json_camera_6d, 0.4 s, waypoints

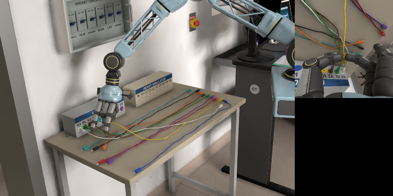R -174 111 1640, -11 98 19, -29 15 -95, 5, tips 0 -15 157, 30 96 176, 0 13 159, -30 102 174. Base. Camera 799, -6 -92 -38
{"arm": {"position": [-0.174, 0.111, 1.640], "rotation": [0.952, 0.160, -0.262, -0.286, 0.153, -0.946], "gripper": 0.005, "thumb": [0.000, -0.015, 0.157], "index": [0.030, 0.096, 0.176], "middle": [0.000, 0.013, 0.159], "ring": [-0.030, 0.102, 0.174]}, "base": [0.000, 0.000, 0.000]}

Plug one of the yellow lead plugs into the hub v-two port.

{"arm": {"position": [-0.204, 0.119, 1.712], "rotation": [0.812, 0.252, -0.526, -0.559, 0.080, -0.825], "gripper": 0.000, "thumb": [0.000, -0.002, 0.149], "index": [0.030, 0.096, 0.176], "middle": [0.000, -0.007, 0.147], "ring": [-0.030, 0.108, 0.170]}, "base": [0.000, 0.000, 0.000]}
